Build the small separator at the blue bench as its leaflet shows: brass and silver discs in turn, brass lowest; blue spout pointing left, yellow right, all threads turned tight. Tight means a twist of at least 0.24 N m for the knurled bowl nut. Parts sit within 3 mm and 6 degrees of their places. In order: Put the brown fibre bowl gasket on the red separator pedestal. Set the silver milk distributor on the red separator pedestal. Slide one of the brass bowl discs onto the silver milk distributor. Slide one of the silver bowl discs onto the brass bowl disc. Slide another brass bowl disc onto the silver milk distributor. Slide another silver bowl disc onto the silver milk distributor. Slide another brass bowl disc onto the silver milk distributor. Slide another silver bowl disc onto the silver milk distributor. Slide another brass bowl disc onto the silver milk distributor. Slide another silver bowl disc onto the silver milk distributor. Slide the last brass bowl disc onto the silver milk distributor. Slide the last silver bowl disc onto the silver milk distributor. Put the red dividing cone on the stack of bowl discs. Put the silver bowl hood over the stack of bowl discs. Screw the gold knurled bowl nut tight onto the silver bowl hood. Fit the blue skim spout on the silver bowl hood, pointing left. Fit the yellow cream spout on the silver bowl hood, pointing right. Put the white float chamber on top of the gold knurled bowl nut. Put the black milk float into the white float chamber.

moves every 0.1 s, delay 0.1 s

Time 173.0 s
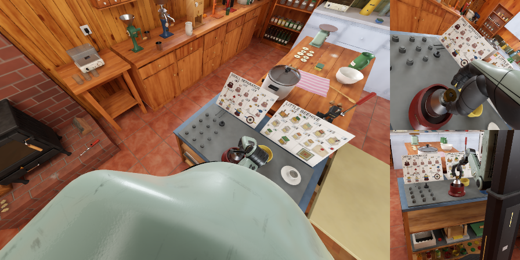C557 R570689335500600500532500595050t516519649i531588650m508588650r487548579e509664248

R503500473500494500500
R533500479500493501500
R540502498499494501500m499494499
R526502518499495501500m499492499
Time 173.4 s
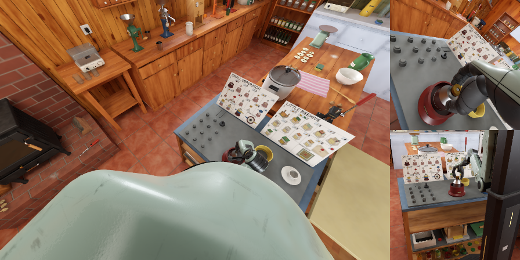C557 R573688327500600501520499598050t520524649i532595650m508592650r487548579e511664249

R496500524500494500500i499495500m500498500
R465498516500494499500i500499500
R461499497500494499500m500501500
R478499478501493500500
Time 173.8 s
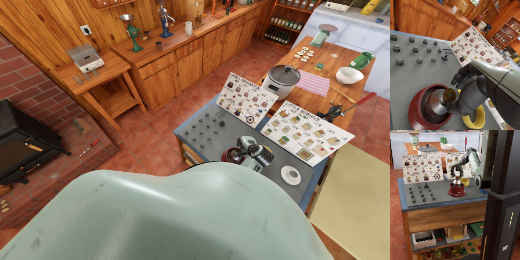C557 R567689334500600500511500599049t518520649i531588650m508588650r487548579e510664249

R509500475500493501500
R538501486500494501500
R540501505500494500500m499495499
R521501523499494500500m499493499
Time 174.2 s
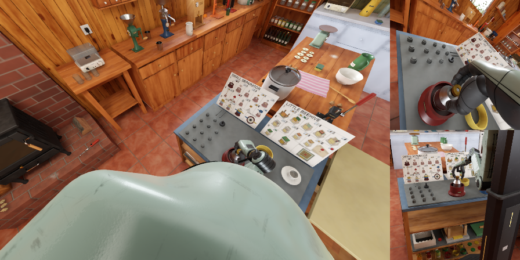C557 R574689328500600501500499600050t520524649i532594650m508591650r487548579e516663252

R490500523499494500500i499495500m500498500
R462499509500494499500i500499500
R463499489500494499500m500501500
R483499473501494500500
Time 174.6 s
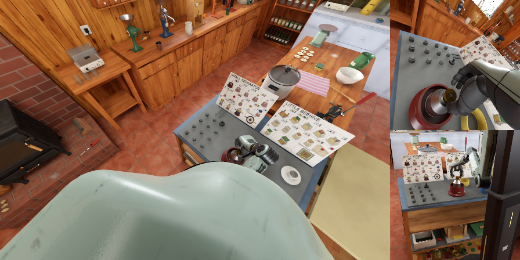C557 R567689334500600500490500600049t518520649i531588650m508588650r487548579e513663251

R514501477501494501500
R540501494500494501500
R540501503499496500500m500495499
R522501502499499500500m500493499
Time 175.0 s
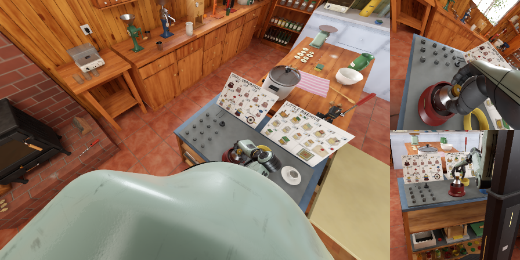C557 R575689328500600501481499598050t520524649i533595651m508591650r487548579e520663255

R506500498i498492499m500498500
Ri499492499
Ri499492499m500501500
R498499508i500490499
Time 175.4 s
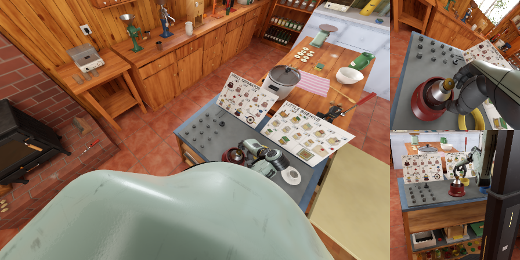C557 R578689329500600500481500598048t520524649i530594650m508588650r487548579e521663256

R495498522i500489499
R482498520i500493499
R462499504i500501500
R465500486i500504501
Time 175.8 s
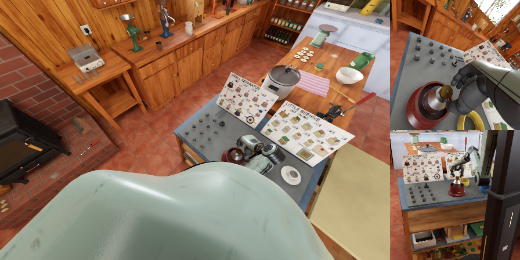C557 R571689335500600500481500598046t517520649i530583649m508589650r487548579e517663255

R485500473i500505501
R515500478
R539501495
R538501514m499495499
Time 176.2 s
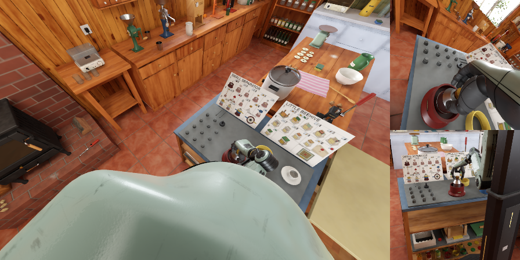C557 R568688327501600501480499598048t520524649i530588650m509593651r487548579e515663252

R518501526m499492499
R488500520i500496499m500498500
R461498504
R464499485m500501500
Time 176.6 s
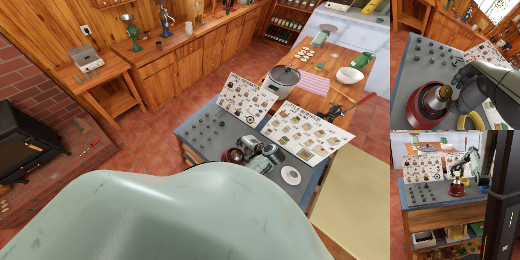C557 R571689335500600500480500598048t517521649i531588650m508588650r487548579e517663255

R485500473i500501500
R516500479
R540501496
R538501514m499495499
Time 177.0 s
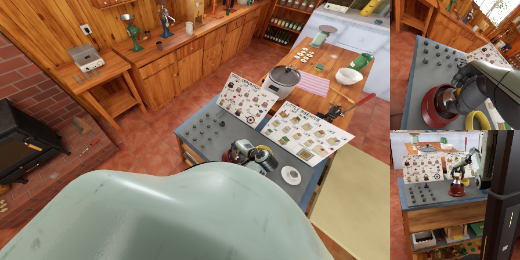C557 R570689327500600501480499598050t520524649i531589650m509596651r487548579e518663254

R517501526499500500500i499496500m499492499
R487500520i499495500m500498500
R461499504i500499500
R464499486m500501500
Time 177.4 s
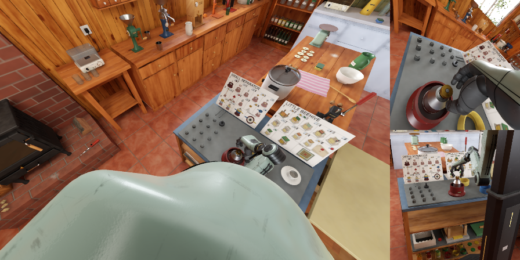C557 R571689335500600500480500598048t517521649i531588650m508588650r487548579e517663255

R486499473
R516500479
R540501496
R540501504
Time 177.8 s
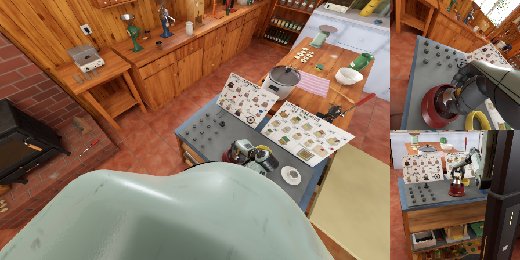C557 R568689327500600501480499598048t520523649i531588650m509594651r487548579e515663252

R522501502m499492499
Ri498491500m500498500
Ri498491499
R500499498i498494499m500499500
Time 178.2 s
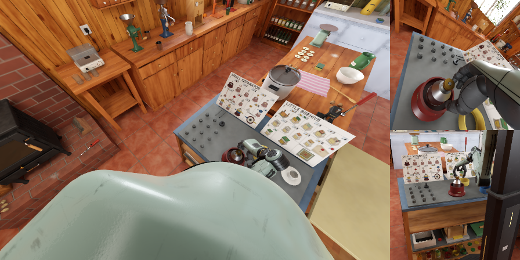C557 R577689328500600500480499598048t520524649i531595651m508588650r487548579e521663255

R497500500500498500500t500504500i499497499m500497500
R492500503500494500500t500503499i500497499m500498499
R487499504500491500500t500507499i501496500m500497499r500500497
R485498505500490500500t500508498i500495499m500497498r500500496
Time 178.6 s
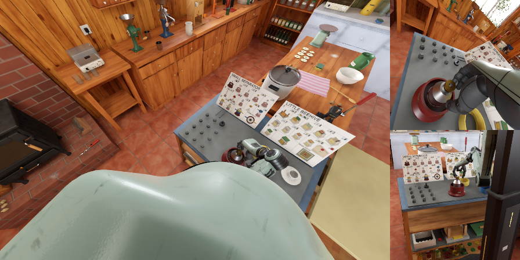C557 R574689329500600500474500597043t520527648i530594650m508585650r487548579e520663256

R489499505500493500500t500508499i500495500m500496499
R495500503t500506499i500496499m500495499r500500497
Rt500504500i500497500r500500497
Rt501506499i500497500m500497500r500500497
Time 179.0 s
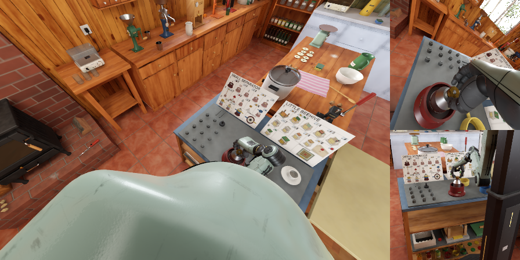C557 R571689331500600500467500594033t520533648i530588649m508582648r487549575e521663256

Rt501505499r500501497
Rt501512497i500495499m500493498r500501497
Rt502521494i499491498m500488496r500501497
Rt502522493i499491498r500501497
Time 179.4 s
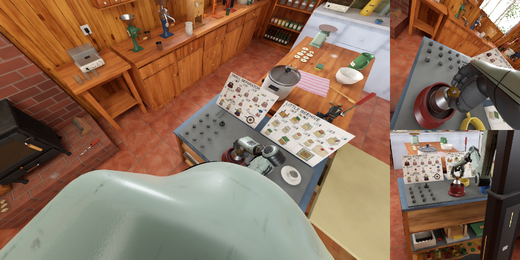C557 R571689331500600500467500594029t520534647i530584649m508581649r487549571e521662257

Rt502524493i499492499m499486496
Rr500501498
Rr500502499
hold
R500501501500505500500
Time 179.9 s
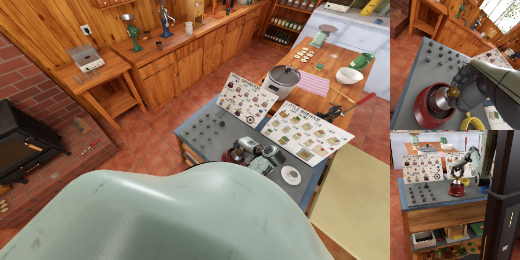C557 R571689331500600500467500594027t519535648i530581649m507580649r487551568e521663257

R500500501500512500500
R500500501500517500500
R500501501500519500500
R500500501500519500500
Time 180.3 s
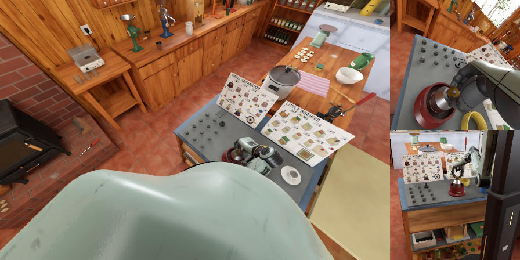C557 R571688331500600500485500599027t519535648i530581649m507581649r487552568e516663253

R501501500500518500500
R501501500500518499500
R501500500500519499500
R502501500500519500500
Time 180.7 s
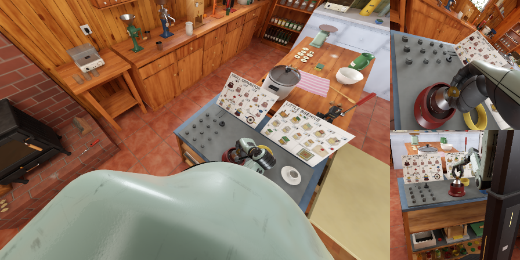C557 R571689331500600500513500599027t517535648i530581649m508581650r487552568e510664249

R502501500500519500500t506524492m500485494
R501500500500519500500
R500500500500518499500
R500500500500518499500
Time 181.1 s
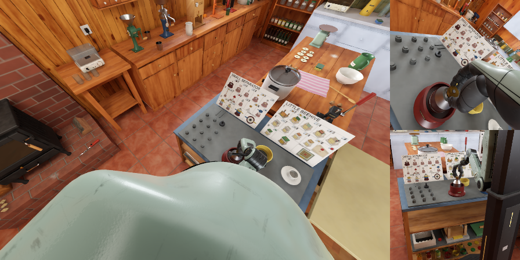C557 R571689331500600500540500592026t517535647i531582649m508579649r487552568e506664245

R500500500500518500500
R501500500500514500500t509523493i498492498m499487495
R501500500
Rt511524493
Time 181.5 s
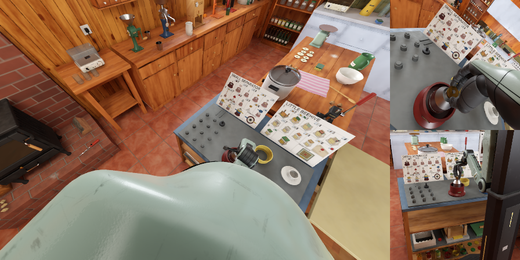C557 R571689331500600501558500581026t515535647i531582649m508580649r487552568e505663243

hold
Ri499491497m500491496
R498500502500505500500
R498500502500513500500
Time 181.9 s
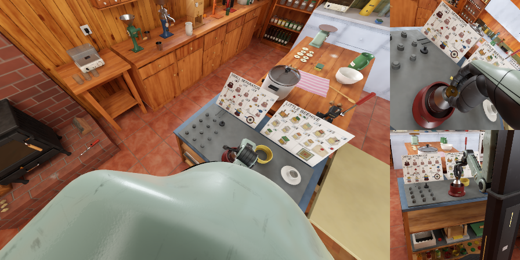C557 R571689330500600500560500580024t517536648i531583649m508577648r487552568e504663243

R498500502500517500500
R498500502500518500500
R498500502500514500500t512523492i498490497m500492497
hold
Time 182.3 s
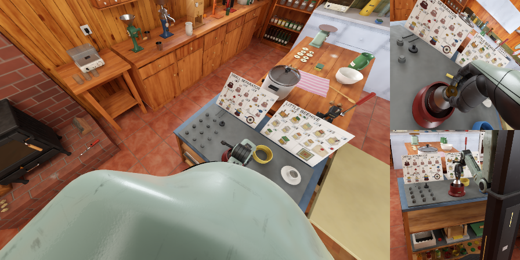C557 R571689330500600500576500565023t515537647i531582649m508576648r487552568e505663242

hold
Rt511519494i498490498m499493497
Rt510516496i498496499
R499500503t510499503i500518500m500509500r499498506
Rt509458502i499547493m500540498r498504538
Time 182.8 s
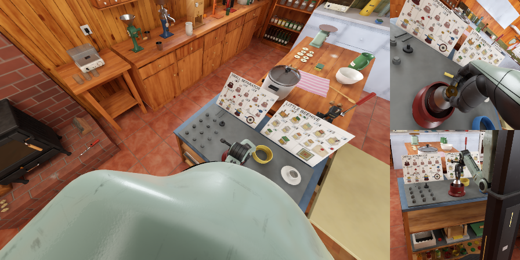C557 R571689330501600500579499561023t514537647i531583649m507576648r487552568e505663242

Rt507428486i499566481m499565489r496544565
Rt499433482i497550481m498567480r497594552
Rt499457479i496526486m498542481r499596520
Rt497481485i498512491r501562492
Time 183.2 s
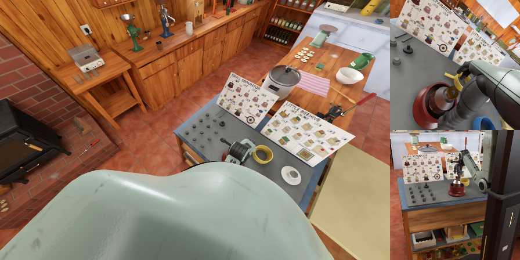C557 R571689331500600500579499561115t522475641i530644635m507636639r483589633e505663242

Rt499492492m499506495r501521491
Rt499497496r500510494
Ri499500500m499500500r500505498
R502495497500502500500t500504502i500496504m500496504r500500502
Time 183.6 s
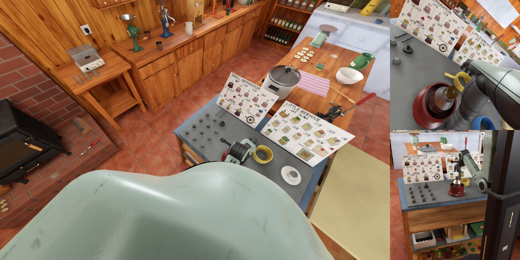C557 R571689331500600500579500561115t520457626i528655626m505656627r484653624e505663242

R505487493500505500500t500507507i500492508m500492508r500493507
R509485488500510500500t500510510i500490510m500490510r500490510
R513488483500515500500t500512509i500489510m500489510r500489510
R516493480500517500500t500512508i500488509m500488509r500489509
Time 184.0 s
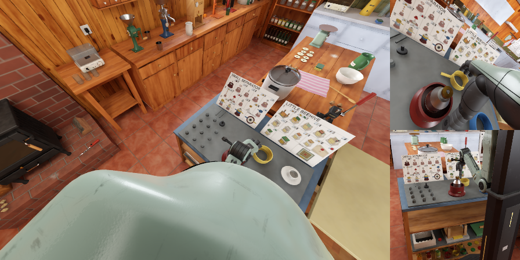C557 R574684327500600501586499551115t520465634i527647635m505647636r484647632e506664243

R517497479499518500500i500493505m500494504r500495504
R517499479499519500500i500495503m500495503r500496503
R517500479500518500500t500500501m500499500
R517500479499518500500t500499499i500494503m500496502
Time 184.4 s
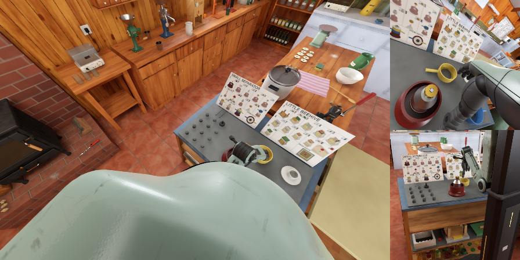C557 R581682317500600501597500526115t520475641i527638642m505638642r484639638e506664244

R516501479499519500500t500493496i500499501m500499501
R516502479499519500500t500498497
R517502479499518500500t500502501m500501500
R517502480499518499500t500510504i500497501m500498500
